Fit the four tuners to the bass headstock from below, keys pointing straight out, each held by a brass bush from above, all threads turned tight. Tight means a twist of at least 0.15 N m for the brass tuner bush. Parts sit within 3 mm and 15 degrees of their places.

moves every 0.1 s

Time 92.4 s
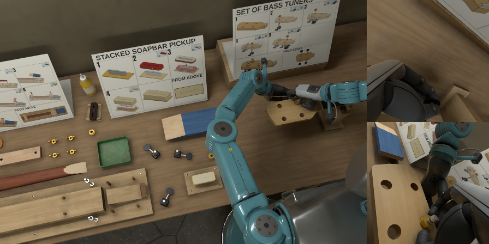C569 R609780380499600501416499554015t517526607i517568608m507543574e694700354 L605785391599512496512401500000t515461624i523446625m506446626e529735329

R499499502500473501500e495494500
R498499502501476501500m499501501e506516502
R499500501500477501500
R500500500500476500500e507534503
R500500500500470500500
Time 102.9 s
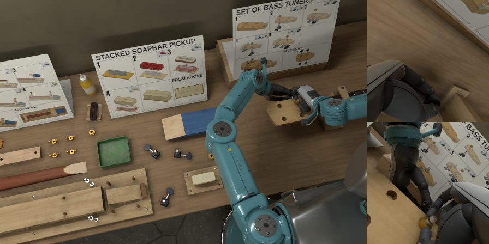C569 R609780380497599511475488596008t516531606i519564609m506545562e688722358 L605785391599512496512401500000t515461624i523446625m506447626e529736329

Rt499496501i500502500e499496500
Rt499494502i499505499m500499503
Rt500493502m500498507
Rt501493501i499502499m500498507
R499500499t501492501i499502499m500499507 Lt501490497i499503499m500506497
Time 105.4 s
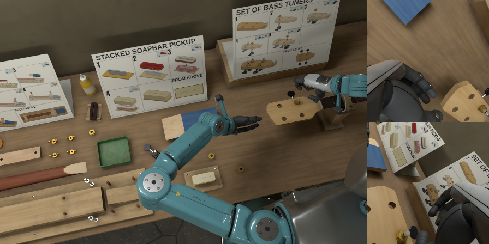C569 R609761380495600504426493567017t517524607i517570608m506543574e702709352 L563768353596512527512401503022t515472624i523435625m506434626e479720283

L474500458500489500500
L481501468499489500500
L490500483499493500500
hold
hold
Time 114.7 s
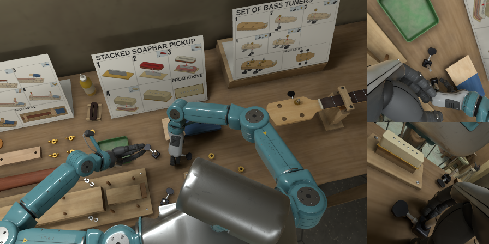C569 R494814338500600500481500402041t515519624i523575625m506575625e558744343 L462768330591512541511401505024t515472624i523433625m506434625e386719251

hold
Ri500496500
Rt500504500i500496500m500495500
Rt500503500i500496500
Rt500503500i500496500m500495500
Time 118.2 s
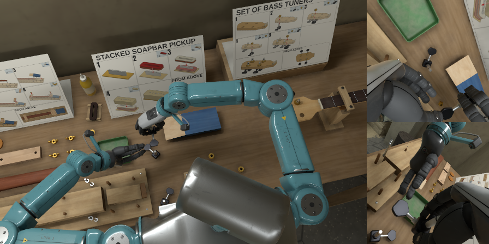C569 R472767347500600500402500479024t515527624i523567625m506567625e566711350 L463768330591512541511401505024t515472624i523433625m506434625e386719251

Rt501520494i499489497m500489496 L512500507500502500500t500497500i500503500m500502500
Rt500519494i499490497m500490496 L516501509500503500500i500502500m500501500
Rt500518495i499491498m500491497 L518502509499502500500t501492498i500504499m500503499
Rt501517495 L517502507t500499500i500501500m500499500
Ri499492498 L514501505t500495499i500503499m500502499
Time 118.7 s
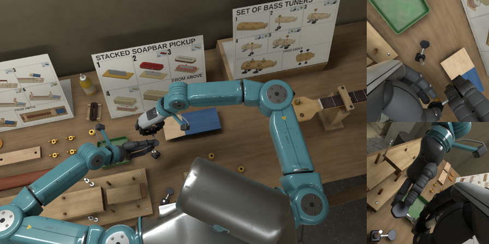C569 R472767347500600500402500479025t514527624i523566625m507567625e566711350 L471769334592513537511401506017t516468624i523437625m506435624e387720261

Rt501516495m500492497 L510501504t500503501i501500500m500500501
Rt501516496 L506501502t500499500i500501500m500501500
L503501501t501493498i500504499m500503499
Lt500501500i500499500m500500501
Rt502516496i499493498 Lt500503501m500500501
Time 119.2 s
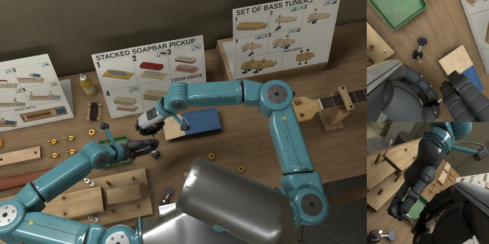C569 R472767347500600500402500479025t514526624i523566625m507566625e566711350 L473769335592513537511401506012t516465623i524439625m506437625e388720264

Lt499503502i500500501m500500501
Lt499498501i500503501m500505500
Lt500496500
Lt500494500i500505500m500505500
Lt500495500i500506500m500505500
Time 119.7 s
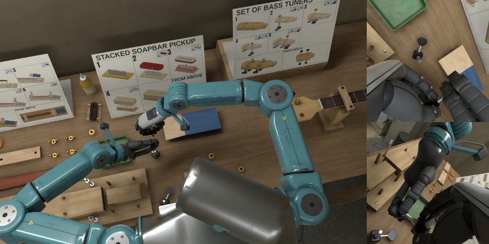C569 R472767347500600500402500479025t515526624i523566625m507566625e566711350 L473769335592513538511401506007t515463625i524442626m506442625e388720264

Lt500495500i500506500m500505500
Lt500495500i500506500m500505500
Lt500498499i500502499m500501499
Lt501492497i499504498m500503498
Lt501486495i498506497m500505497
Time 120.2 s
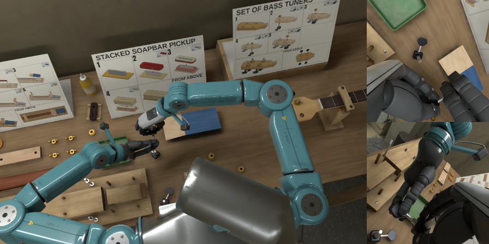C569 R472767347500600500402500479025t515526624i523566625m507566625e566711350 L473769335592513538511401506001t515461625i524445626m506445625e388720264

Rt501512497i500495499m499494498 Lt502483494i498508497m499507497
Rt500504499i500498499m500498499
Rt500499500i500501500m500501500 Li498509497m499508497
Rt500499500m500501500 Lm500508496
Rt500498500i500502500m500502500
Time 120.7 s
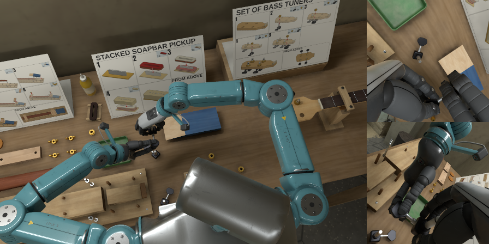C569 R472767347500600500402500479029t515524624i523568625m507568625e566711350 L473769335592513538511401506000t515460624i524446626m506445625e388720264

Rt500498500i500502500m500502500
Rt500495500i500505500m500505500
Rt500496500
hold
Rt501500500
hold
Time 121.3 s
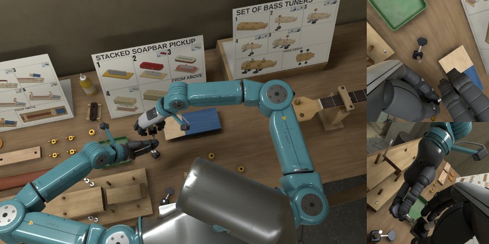C569 R472767347500600500402500479038t515520624i524573625m507573625e566711350 L473769335592513538511401506000t516460624i524445626m507446625e388720264

R500496500
R500490500
R500479500 Lt501484494m499506497
R500470500
R500465500
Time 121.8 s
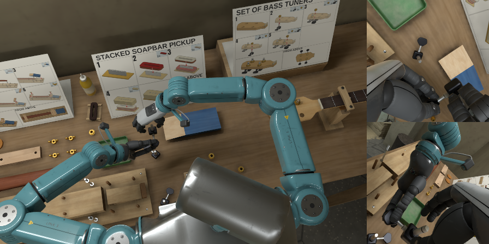C569 R472757347500600500402500479037t515521624i524573625m507573625e566707350 L473769335592513538511401506000t516460624i524445626m506446625e388720264

R500467500
R500476500
R500485500e499489498
R500493500
L500499500
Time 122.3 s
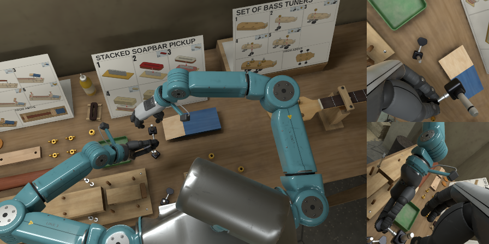C569 R472748347500600500402500479037t515521624i524573625m507573625e566701349 L473769335592513538511401506000t516460624i524445626m506446625e388720264

hold
hold
B500499500
B499494500
B498485500
B497475500
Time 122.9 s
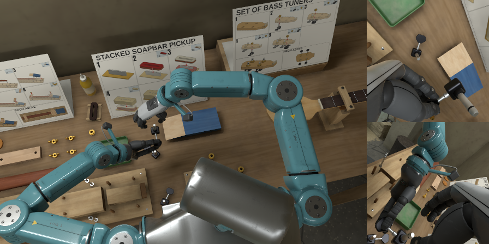C569 R476748347500600500402500479037t515521624i524573625m507573625e569701349 L477769335592512538511401506000t516460624i524445626m506446625e391720265

B497465500
B496456499
B494449499
B493443500
B493439500
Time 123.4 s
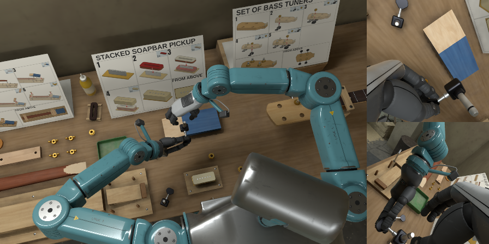C569 R504748350500600500402500479037t515521624i524573625m507573625e594701352 L505769338592513537511401506000t516460624i524445626m506446625e416720267

B493436499
B493435499
B493435500
B494438500
B494442499
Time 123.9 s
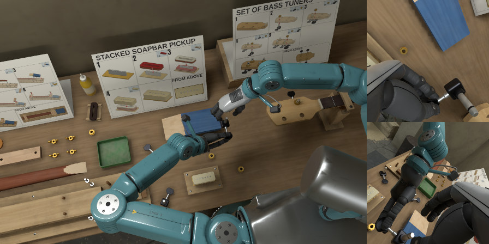C569 R540748354500600500402500479037t515521624i524573625m507573625e630701355 L541769342592513537511401506000t516460624i524445626m506446625e452720272

R499500500 B494447499
B495454500
B496463500
B497472500
B498482500
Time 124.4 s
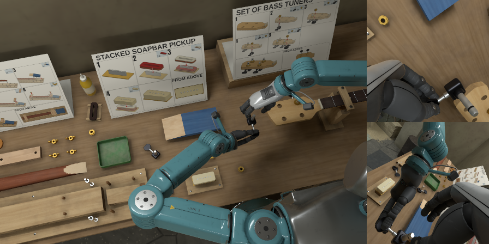C569 R562748356500600500402500479037t515521624i524573625m507573625e654701358 L563769345592513537511401506000t516460624i524445626m506446625e476720274

Lt500484494m500505498 B499492500
hold
hold
hold
hold
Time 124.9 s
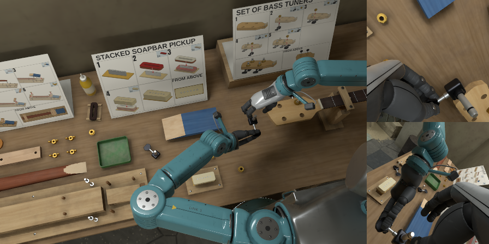C569 R562748356500600500402500479037t515521624i524573625m507573625e656701358 L563769345592513537511401506000t515460624i524445626m507445625e477720274

hold
Rt500497501i500504501m499498499
Rt500489501i498513502m498485490
Rt500478501i496524501m499472471
Rt500472498i495527498m500475459
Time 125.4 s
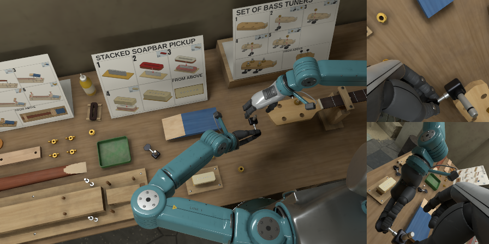C569 R562748356500600500402500479050t515506626i521591627m505551607e656701358 L564769345592513537511401506000t515460624i524445626m507445625e478720274

Rt500477497i494520496m501486464
Ri495510497
Rm500498492
Rm500500494
hold
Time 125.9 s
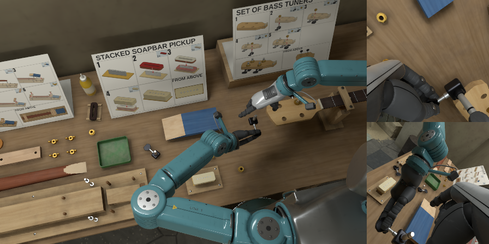C569 R562748356500600500402500479072t515488623i515606624m506543576e656701358 L564769345592513537511401506000t515460624i524445626m507445625e478720275

hold
hold
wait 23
Rt500511502i500495502 L487498495
Rt500515502i500490502 L473496490
Rt500516498i500489501 L459491490
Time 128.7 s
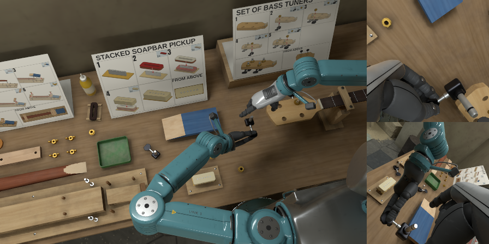C569 R562748357500600500402500479062t515496624i515601625m506544574e656701358 L558768343592513537511401506000t515460624i524445626m507445625e477720269

R499501498500501500500t500512493i500488499 L451485492
R498509491500505500500t500511487i500489493 L447481496500499500500
R497520483500510500500t501510485i500487485 L447480498
R495533476500515500500t501510489i501489484 L447480498500499500500
R494543472500517500500i501490489 L446480498501499500500
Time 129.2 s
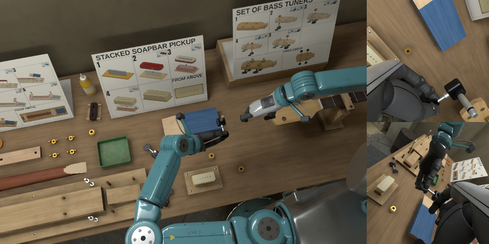C569 R561756350500600500400500493032t516515609i516579612m506544574e656699358 L531759340591513539511401506000t515460624i524445626m507445625e476717252

R493549469500517500500t500503497i501492495 L446480499501499500500
R494549469500518500500t500505499i500497499 L446481499
R494549469500518500500t500501499e475525498 L447481499500499500500
R493549470500518500500t500503499i500498499m500500499e479552501 L447480499
R493549471500519501500t500499500i500498500m501500500e481571498 L447480499500499500500
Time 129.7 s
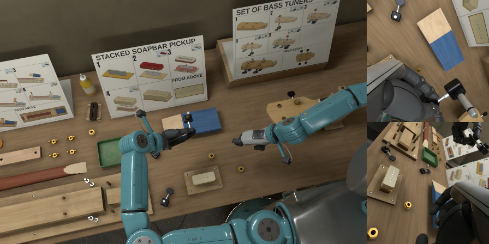C569 R558782334501600500403501524023t516520606i516573608m506544574e644709356 L502748339591512540511401506000t515460624i524445626m507445625e477716249

R493547472500518501500e484577491 L448482499500498500500
R494545479501513501500t500503499i500496499m500500499e491574485 L453488499
R496542487501508500500t500501500i500499500m500500501e499566482 L461494499501498500500
R499534494500504500500t500503499i500497499m500500499e504550484 L477499501t502485494m499506497
R500523498t501500501i500502501m500500501e506533488
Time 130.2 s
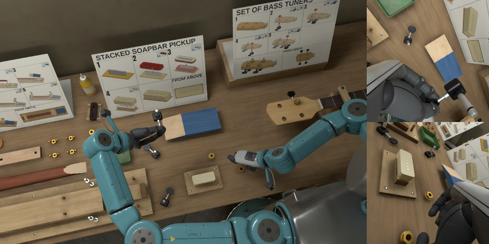C569 R555805324500600499410500544020t516522606i517570607m506544574e641745349 L480743338589512543511401505000t515460624i524445626m507445625e476716255

R501512501e504517493 L500500501
hold
R500500500
hold
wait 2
R501504499t500501499i500499499
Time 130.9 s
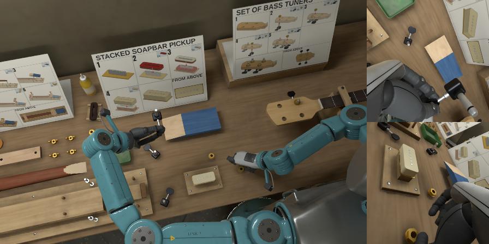C569 R555808324500600500410500544020t517522607i517571608m506544574e642749348 L480743338589512543511401505000t516460624i524445626m506445625e476716255

R503509499t500504499i500496499m500500499e505512496
R505515499500499500500t500501500i500499500m500499500e509520493
R506518499500498500500t500503499i500497499m500500499e511522491
R504517499t500500501i500500501m500500501e509519490
R502514500e505515491
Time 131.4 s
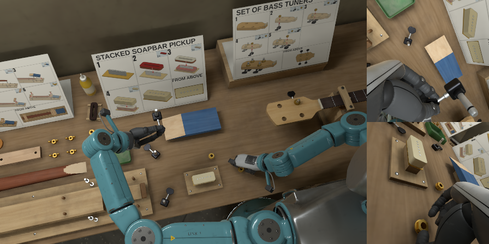C569 R557815324500600500409500542016t517525606i517568607m506544574e646757344 L480743338589512543511401505000t516460624i524445626m506445625e476716255

R500509500t500499501i500501501e503512493
R499505500e502509494
R500502500
hold
hold
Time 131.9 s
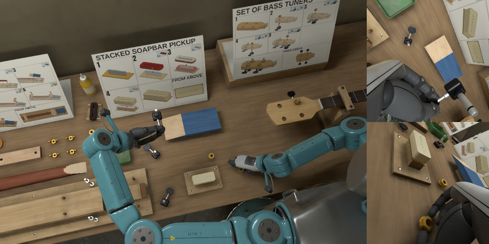C569 R558818324500600500409500542017t517524607i517569608m506544575e647761342 L480743338589512543511401505000t516460624i524445626m506445625e476715255

Rt500503500i500497500
Rt500505500i500495500
Ri500495500
Ri501495500
Ri501495500
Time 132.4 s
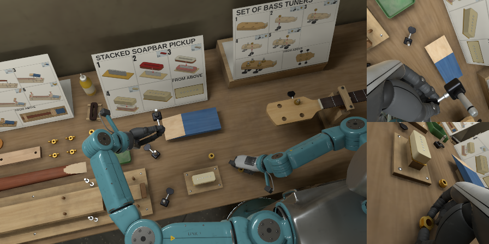C569 R557818324500600500409500542009t517529607i518564608m506544575e647761342 L480743338589512543511401505000t516460624i524445626m506445625e476716255

Rt501502500i501495500 Lt500485494i498510496
Rt500500499i500499500
R500501500t500501498i500498498m500500499
Rt500502498i500497498m500500497
Rt500504499i500495498
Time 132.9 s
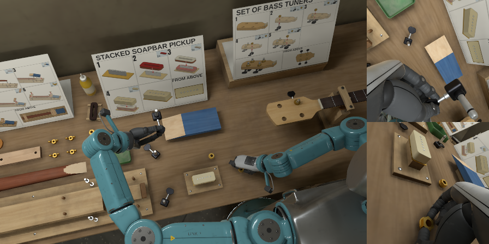C569 R557818324500600500409500542009t517529606i518562608m506544573e647761342 L480743338589512543511401505000t515461624i525446626m506445625e476716255

Rm500500497
Rt500503499m500500497
Ri501495498m500500497
R500500500 L501501500
R500495500e501502499 L506504501
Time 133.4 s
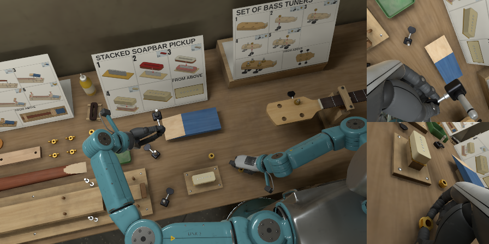C569 R557817324500600500409500542008t518530607i518562608m506544569e647761342 L481743338589512543511401505000t515461624i525446626m506445625e476716255

R501487501501499500500e503502500 L514508501
R505470504501495500500e508495507 L528514502
R511456509500489500500e514481519 L540521503
R520453516500480500500e525467529 L547525504500501500500
R526455521500473500500 L549527504500501499500
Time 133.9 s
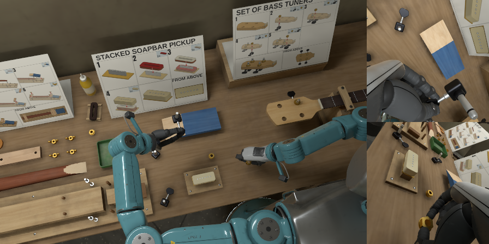C569 R563799328500600501402500522008t518530607i518562608m506544569e654754349 L499753340590512542511401505000t515461624i525446626m506445625e477717250

R529456523500469499500 L550527504
R530456523499469499500 L550527504
R529455524499469500500 L549528503500501500500
R529457525499469500500 L550528504
R530462526499467500500 L550527504500501499500
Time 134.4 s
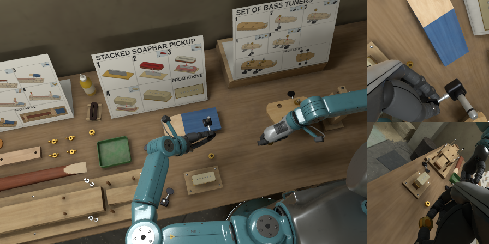C569 R579776341500600501406500466008t518530607i518562608m506544569e671733359 L526768342590511541510401505000t515461624i525446626m506445625e476718252

R532469526499465500500 L550527504
R534478527499463500500 L550527504e500506528
R536486529500462500500 L550527504500501500500e501506532
R538493531500460499500 L549527505e503508536
R539498532500458499500 L549528504e506511540
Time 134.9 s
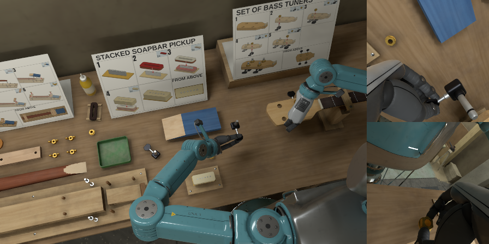C569 R598767356499600501450500414008t518530607i518562608m506544569e675728360 L552782345591510540509400505000t515461624i525446626m506445625e477722267

R539500531499458499500e487491502 L549527504500501500500t502485494
R536503529499462499500e487492502 L549527504
R524508520500475499500e490497501 L549526504
R511513509501488499500 L548523504500500499500e520524539
R504510502501496499500 L544515506e519534524
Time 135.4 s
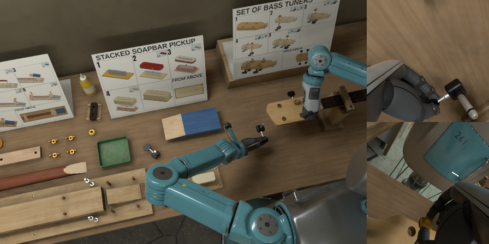C569 R610771366499600500494500400008t518530607i518562608m506544569e670726360 L579795347592508538507400505000t515461624i525446626m506445625e484730291

R501504500 L539508507500500500500e518542511
L536502508e520547502
L534501508e523551497
L534500509e528549497
L534500508e531544500
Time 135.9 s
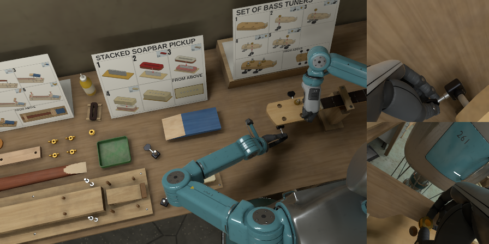C569 R611771366500600500494500400008t518530607i518562608m506544569e670727360 L598796351592509538507400505000t515461624i525446626m506445625e496755294

L535500508e534538502
L534500508e535532504
L528496506e530524504
L521493504e523517503
L511489502e515511500
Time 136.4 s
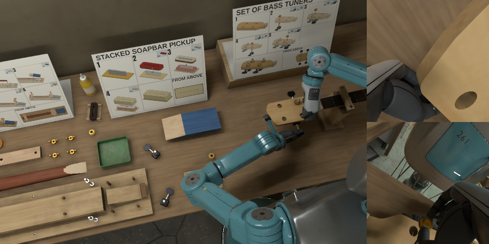C569 R611771366500600500494500400008t518530607i518562608m506544569e670727360 L612794355592509538508400505000t515461624i525446626m506445625e512770296

L504486501e509508497
L501485500e505505497
L500485499e504503499
L500489499e504503499
L500493500e504504498
